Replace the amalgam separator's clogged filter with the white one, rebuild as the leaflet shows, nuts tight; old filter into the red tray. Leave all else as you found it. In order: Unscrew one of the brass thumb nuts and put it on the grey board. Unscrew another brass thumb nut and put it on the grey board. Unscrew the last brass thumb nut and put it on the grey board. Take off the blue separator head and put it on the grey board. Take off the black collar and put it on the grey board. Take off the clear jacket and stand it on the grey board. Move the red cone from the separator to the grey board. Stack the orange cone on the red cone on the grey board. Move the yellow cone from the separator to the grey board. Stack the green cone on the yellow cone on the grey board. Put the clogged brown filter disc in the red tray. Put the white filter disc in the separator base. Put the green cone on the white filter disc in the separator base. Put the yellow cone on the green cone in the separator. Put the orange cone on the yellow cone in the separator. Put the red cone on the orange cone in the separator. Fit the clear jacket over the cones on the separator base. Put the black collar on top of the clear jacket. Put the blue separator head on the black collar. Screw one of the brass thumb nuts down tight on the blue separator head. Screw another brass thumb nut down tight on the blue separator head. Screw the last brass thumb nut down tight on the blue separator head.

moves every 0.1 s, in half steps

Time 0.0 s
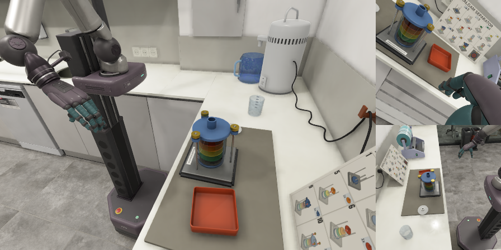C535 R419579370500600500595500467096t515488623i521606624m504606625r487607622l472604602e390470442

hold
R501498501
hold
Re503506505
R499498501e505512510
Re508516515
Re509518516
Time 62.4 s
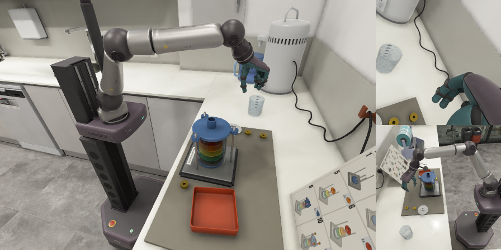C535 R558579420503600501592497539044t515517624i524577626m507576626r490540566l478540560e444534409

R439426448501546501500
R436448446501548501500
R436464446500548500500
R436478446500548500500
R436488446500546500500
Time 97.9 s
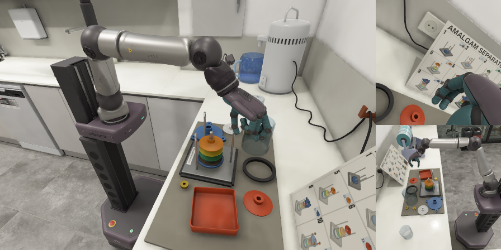C535 R536582356503600498587497452039t515519624i524574625m507574625r490540566l479539559e431530404

R419488610500524500500
R417508611501524501500
R420524608501524501500e438448603
R430550593501520501500
R443578573501516501500
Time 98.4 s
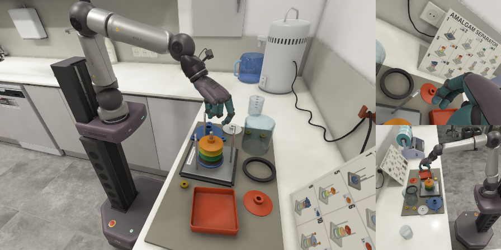C535 R519587379502600498578497437039t515519624i524574625m507574625r490540566l478539559e416516427

R466600542
R483606519
R495594506
R499576501
R497552500
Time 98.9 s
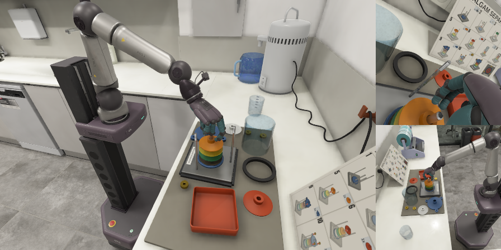C535 R517606383502600499576498435039t515519624i524574625m507574625r490540566l478539559e418516428

R497536500
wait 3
R497500500
hold
Rt500505500i500495500m500495500
hold
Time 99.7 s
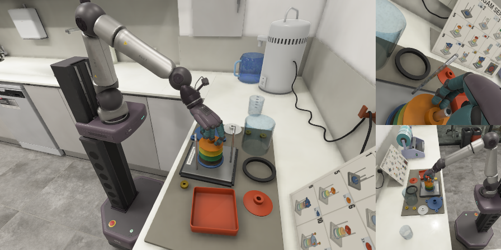C535 R516611383502600499576498435037t515520624i524572625m507573625r490540566l478539559e420517427

Rt500505500i500495500m500495500
Rt500504500i500495500m500495500
Rt500504500i500495500m500495500
Rt500504500i500495500m500495500
Rt500499500i500495500m500495500
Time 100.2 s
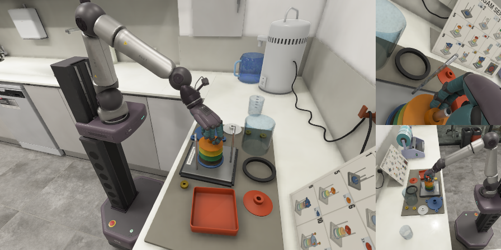C535 R516611383502600499576498435023t515527625i524565626m507565625r490540566l478539559e420517427

Rt500503499i500498499m500499499
Rt500508498i499497498m500498498r500500498l501500499
Rt501513497i499496498m499496498r500500497l501500497
Ri499495499r500500497
R499496499r500500497l501500497
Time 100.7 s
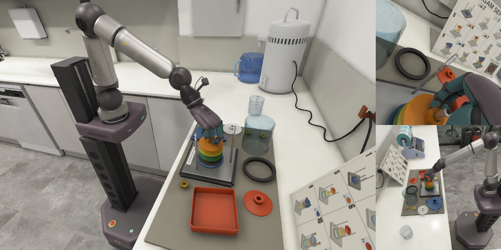C535 R516611383502600499576498435021t515528624i524564625m506564625r490540564l479539557e420517427

R499492499i499494498m500495498r500500497
R499480499r500500497l501501498
R497462500r500500497l500500498
R499438501
R499416501i499494499r500501497l500500498
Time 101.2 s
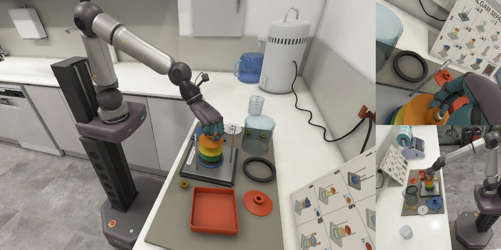C535 R517605383502600499576498435020t515528624i524564625m506564625r490540559l479539554e418516429

R497400500
R500390497
R508382485500498500500r499501499l500501499e483498504
R521384470500494500500
R539410441500488500500
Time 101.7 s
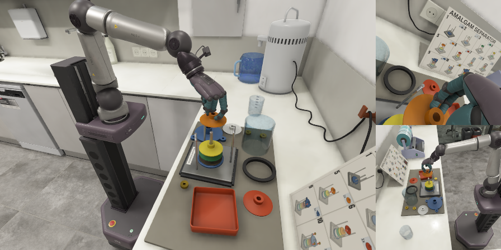C535 R518581381502600498577497436020t515528624i524564625m506564625r490541557l479540552e414515431

R557442414500482500500r500502499l500501499
R570480397500478500500
R576504391500476500500
R576528394499476499500
R572544398500478497500
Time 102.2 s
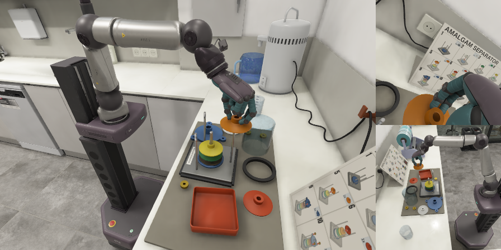C535 R533576360501600499586498449020t515528624i524564625m506564625r490543556l478541551e427525410

R564564407500480497500
R559582416500482497500
R548600431499484499500
R539612444499488499500e545584441
R529620459499490499500
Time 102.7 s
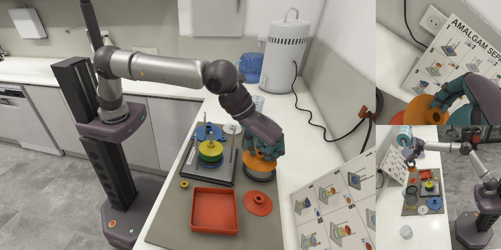C535 R546595342502600499592498461020t515528624i524564625m506564625r490543556l478541551e441544393

R519626469
R512624481499496499500
R508618491
R503598497500498500500
R500576500
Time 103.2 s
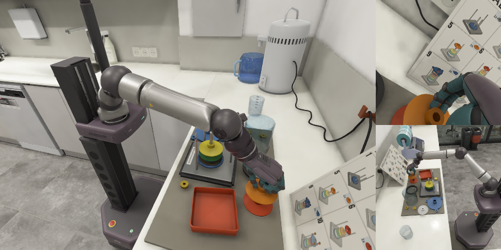C535 R550622337502600499593498465020t515528624i524564625m506564625r490543556l478541551e445556386

R499550501
R499532501
R497516503
hold
hold
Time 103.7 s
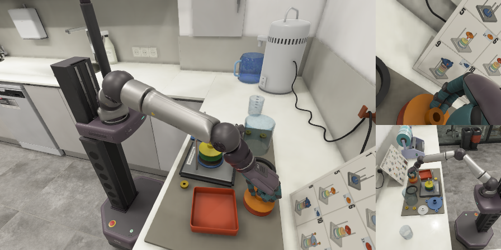C535 R550629337502600499594498465020t515528624i524564625m506564625r490543556l478541551e445558385

R499500501
hold
Rt500507498i499495499m500497499
Rt500503500i500498500m500499500
Rt500499500i500501500m500501500
R499498501t500497500i500503500m500503500
R499494501t500495500i500505500m500505500
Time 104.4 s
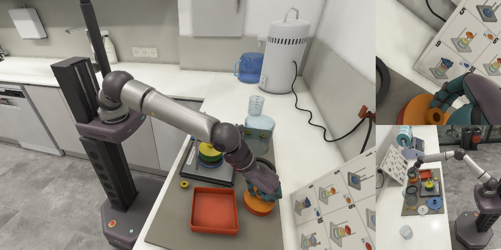C535 R550629337502600499594498465025t515526624i524566626m506566625r490543556l478541551e445559385

R499476501t500492500i500510500m500509500r500498504l500500503
R497450503t500495500i500507500m500507500r500499504l500499503
R496418504r500498507l501498506
R492392509499502499500l500499503
R487374518499504499500r500500503e483452525
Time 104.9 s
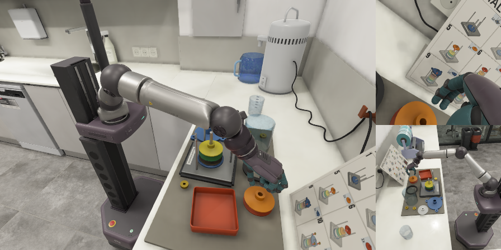C535 R549618337502600499593497465039t515520624i524574626m506574625r490540563l478540556e444554387

R478368531500506500500r500500502l500500502e475440531
R467374546500510500500r500500502e464428540
R455384559500512500500r500500502
R442402577500516500500l501500501
R433418590500520500500r500500501l501500501
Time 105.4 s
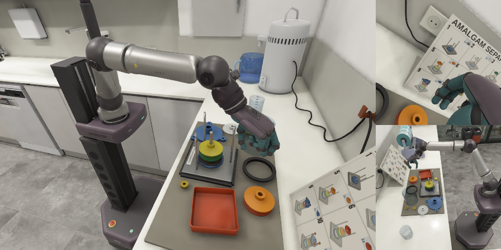C535 R541590349503600498590497456039t515520624i524574626m506574625r490541566l479540558e435537397

R427440601501522501500
R421456607501524501500
R419474610501524501500
R420490611500524500500
R424522604500522500500
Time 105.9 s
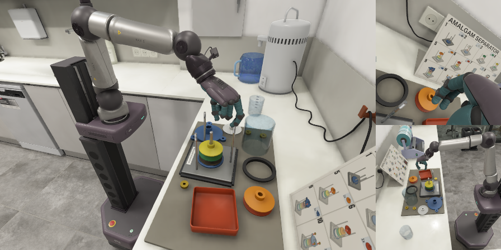C535 R525582370503600498581497442039t515520624i524574626m506574625r490541566l479540559e420519421

R436552590500518500500
R455588559501512501500
R476606530501506501500
R491614508
R497606500e532512470
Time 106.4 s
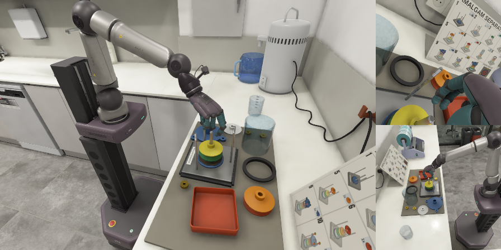C535 R517603383502600498576497435039t515520624i524574626m506574625r490541566l479540559e417515431

R497590500e531512471
R497570500e527512479
R497550500
R499534501
R499518501
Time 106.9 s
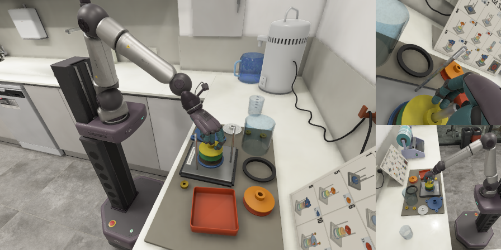C535 R517616383502600498576497435039t515520624i524574626m506574625r490541566l479540559e422518426

hold
hold
hold
Rt500505500i500494500m500496500
hold
R497498497i500494500m500496500
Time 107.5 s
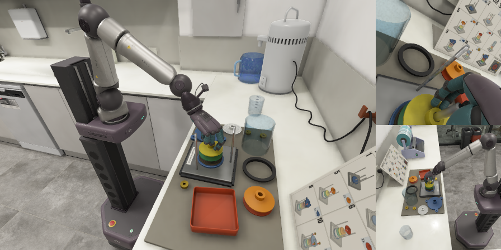C535 R517617383502600498576497435031t515524624i524569626m506571625r490541566l479540559e423518426

Rt500504500i500494499m500496500
Ri500494499m500496500
Rt500504500i500495500m500496500
Rt500499500i500501500m500496500
Rm500496500
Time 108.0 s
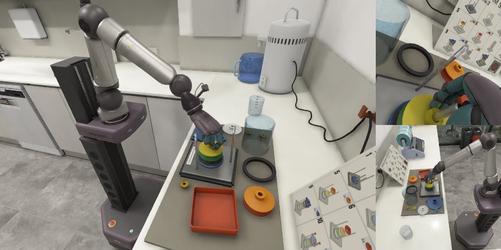C535 R517617383502600498576497435024t515525624i524565625m506564625r490541566l479540559e423518426

Rm500496500
Rm500496500
R499498501t500502500m501500500
R499494501t500506499i499498500m500499499r500500499
R497480503r500500497l500500498
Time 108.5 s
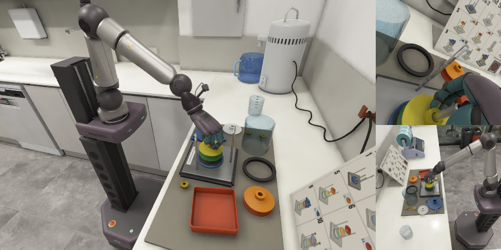C535 R517616383502600498576497435023t515526624i524565625m506563625r490541566l479540559e423518426

R497460500i500498500m500497499
R497434500t501505499i500497499m500496499r500500497l500500498
R497414500t501506499r500500497l500500498
R497402500t501508498i499496499m500495498r500500497l501501498
R497396500r500500497l501501498
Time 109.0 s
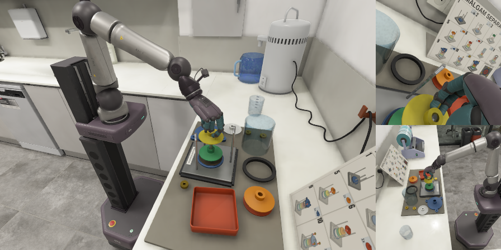C535 R516600383502600498576497435021t515527624i523564625m506562625r490540561l479540555e417516430

R497388497r500500497l500501498
R492380491l500500498
R480384469500494500500
R463400440500490500500r500501498l500501498
R447434410500486500500
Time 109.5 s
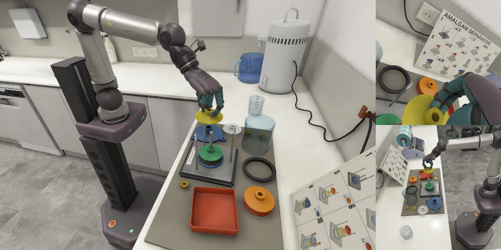C535 R513577376502600498578497438021t515527624i523564625m506562625r490541557l478541552e411514434

R437464390500482500500e479506463
R429492381500480500500r499502499
R428504377500480500500
R428518380500482500500
R431528382500482500500t500509498i500496499
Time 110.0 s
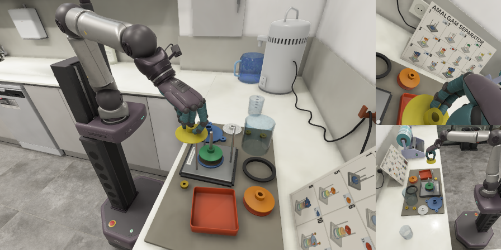C535 R500575353502600499586497448021t515527624i523564625m506562625r490543556l478542552e407516423

R434544388500482500500t500510498m499495498
R437558393500482500500t501511498i500495499m499494498
R442578406500484500500l500500499e472544411
R448592417499486499500
R456608432499490499500
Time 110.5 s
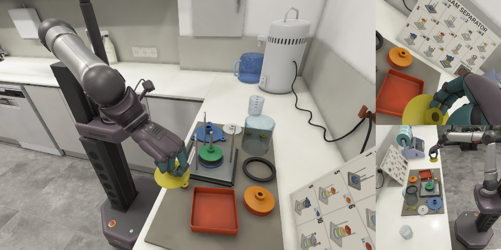C535 R486592328503600499592497461020t515528624i524564625m506562625r490543556l478542551e402525404

R466618445499492499500t501507499i499496499m500496499
R475628462499494501500
R484632475499494501500
R489630488t500508498m500497499
R494622495
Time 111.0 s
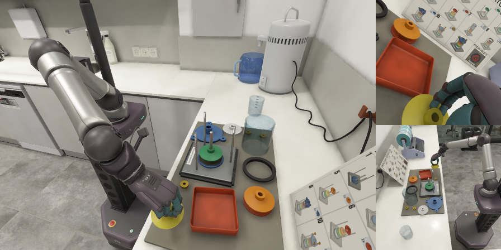C535 R481620320502600499594498465021t515527625i524564625m506562625r490543556l478542551e399535390

R497602500
R499578501
R499552504
R497534503
R499518504
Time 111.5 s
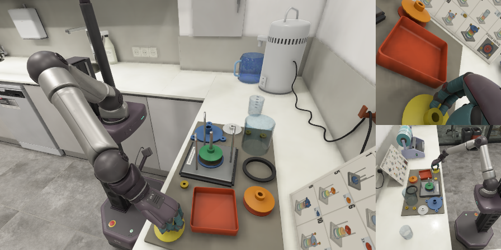C535 R481635320502600499594498465020t515527625i524564625m506562626r490543556l478542551e399542384

hold
hold
R499500504t501507498i499497499
R500498503t500502500i500499500m500499500
Rt500499500i500501500m500501500
R499494501t500497500i500503500m500503500
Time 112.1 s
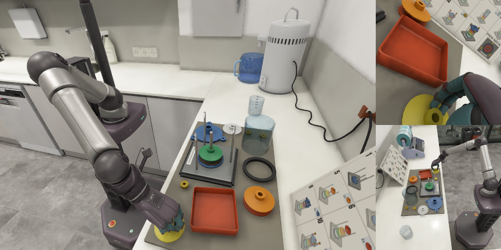C535 R481635320502600499594497465023t514526625i524565625m506563626r490543556l478542551e399542384

R497476503t500495500i500505500m500505500
R497452503t500492500i500509500m500512500r500498503l501498504
R500416506t501495500i500507500m500509500r500497504l500499503
R502392507t501498500r500498507l501498506
R505372512500502500500l500500503
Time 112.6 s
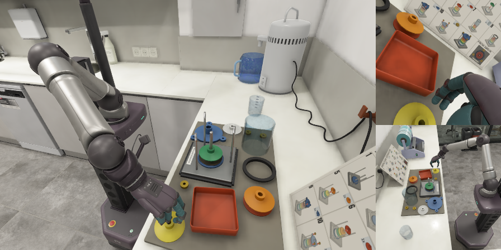C535 R481621320502600499594497465039t515519625i524574625m506574625r490540562l478540556e399537388

R508366521500504500500r500500504l500500503
R516364533501506499500m501500500l500500502
R524370545500506500500r500500502
R533380562500508500500
R541392577500512500500l501500501e517452577
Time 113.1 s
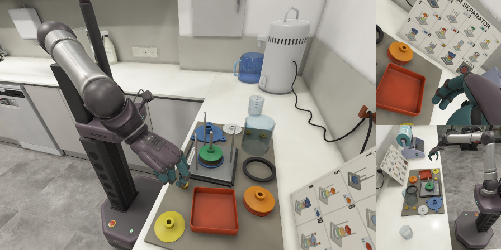C535 R486592329502600499592497460039t515519625i524574625m507574625r490540566l478540558e402526402

R549414595500514500500
R557436607500516500500
R562460617500518500500
R565478619500520500500
R565496622500520500500
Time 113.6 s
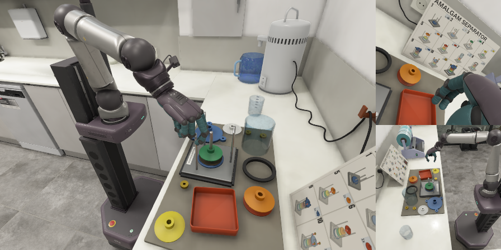C535 R500581353502600498585497448039t515519625i524574625m507574625r490540566l479540559e407517421

R567506621500520500500
R565520619500518500500
R563534615501518499500
R554560602501516499500
R544584582501514499500
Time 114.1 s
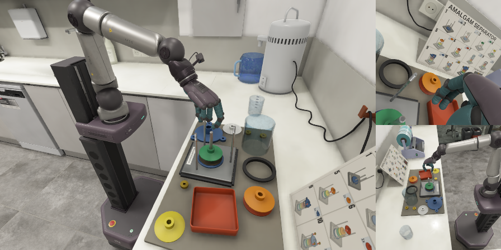C535 R514589378502600498578497437039t515519625i524574625m507574625r490540566l479540559e413514432

R527598554
R513604528500504500500e534510477
R500602508e534512471
R497598500e535514472
R497580500
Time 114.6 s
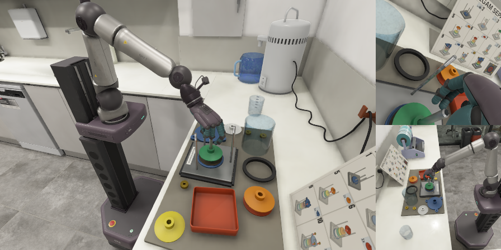C535 R517612383502600498576498435039t515519625i524574625m507574625r490540566l479540559e420516428

R497562500
R497544500
R497534500
R497528500
R497524500
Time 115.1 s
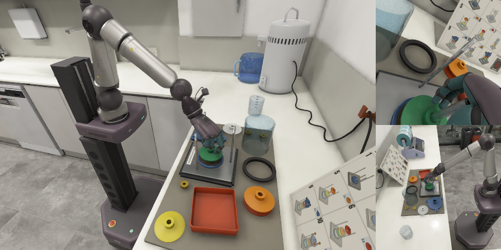C535 R516621383502600498576498435039t515519625i524574625m507574625r490540566l479540559e426518426

R499514501
R497508500
hold
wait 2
Rt500506500i500495500m500495500
R499498499
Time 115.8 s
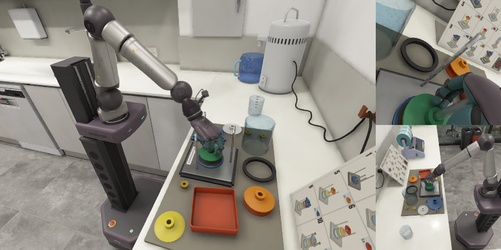C535 R516623383502600498576497435037t515520625i524573625m507573625r490540566l479540559e427519426

Rt500505500i500495500m500494500
Rt500505500i500495500m500494500
Rt500505500i500495500m500494500
Rt500505500i500495500m500494500
Rt499500500i500495500m500497500
